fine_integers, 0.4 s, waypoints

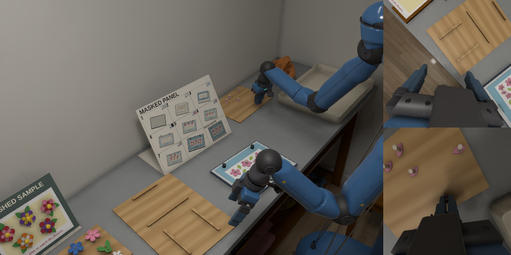R 448 -640 27, 15 -22 -96, -82 -57 0, 9. L 546 263 182, 42 2 -91, 5 -100 0, 94. Base. Camera 536 1093 1107, 13 -80 -59, -99 -12 -4
44845,-64012,2657,26562,-13852,3533,863,54650,26252,18237,-30611,-719,-6773,9400,0,0,0

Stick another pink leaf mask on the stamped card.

44761,-63075,5010,26596,-13814,3569,0,54651,26265,18233,-30615,-720,-6776,9400,-22,-38,4
